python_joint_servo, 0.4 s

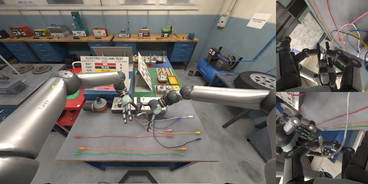R joints 88 48 -110 109 -25 28 -70, 460 -14 172, -17 82 -55, -72 -48 -50, 6, tips 0 -15 129, 23 104 128, 0 8 131, -23 101 130. L joints 91 13 -118 63 -69 73 -60, 463 13 157, -71 -50 -50, 71 -51 -49, 18, tips 0 19 128, 23 -84 142, 0 -16 130, -23 -85 142. Torso joints 857. Base. Head 0 44. Camera 139 -2 687, 72 0 -70, 0 -100 0
right.servo_j([1.542, 0.842, -1.919, 1.904, -0.434, 0.494, -1.220])
right.gripper.move(0.006)
right.move_thumb(0.000, -0.015, 0.129)
right.move_index(0.023, 0.104, 0.128)
right.move_middle(0.000, 0.008, 0.131)
right.move_ring(-0.023, 0.101, 0.130)
left.servo_j([1.583, 0.219, -2.066, 1.101, -1.203, 1.271, -1.051])
left.gripper.move(0.018)
left.move_thumb(0.000, 0.019, 0.128)
left.move_index(0.023, -0.084, 0.142)
left.move_middle(0.000, -0.016, 0.130)
left.move_ring(-0.023, -0.085, 0.142)
torso.move(0.857)
base.move(0.000, 0.000, 0.000)
head.move(-0.001, 0.768)

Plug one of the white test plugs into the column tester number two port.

right.servo_j([1.577, 0.827, -1.895, 1.873, -0.517, 0.425, -1.056])
right.gripper.move(0.000)
right.move_thumb(0.000, -0.006, 0.124)
right.move_index(0.023, 0.103, 0.128)
right.move_middle(0.000, -0.006, 0.121)
right.move_ring(-0.023, 0.101, 0.131)
left.servo_j([1.624, 0.483, -2.018, 1.354, -1.229, 1.012, -1.002])
left.move_index(0.023, -0.102, 0.130)
left.move_middle(0.000, -0.017, 0.131)
left.move_ring(-0.023, -0.101, 0.131)
head.move(-0.003, 0.769)
